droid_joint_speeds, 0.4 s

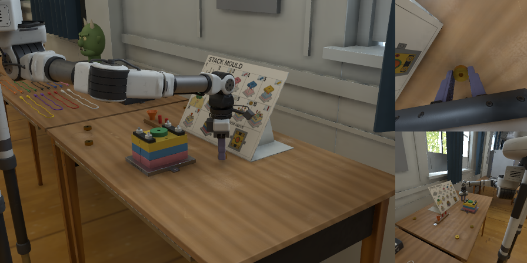R joints 59 88 -99 87 -92 80 -132, 785 -153 33, 1 -1 -100, -32 -95 0, 27. Torso joints 654. Base. Camera 384 -1382 564, 24 91 -33, 96 -26 -2

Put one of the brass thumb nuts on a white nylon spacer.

[0.24, 0.24, 0.23, 0.62, 0.21, 0.20, -0.74, 1.00, -0.009, 0.000, 0.000, 0.000]
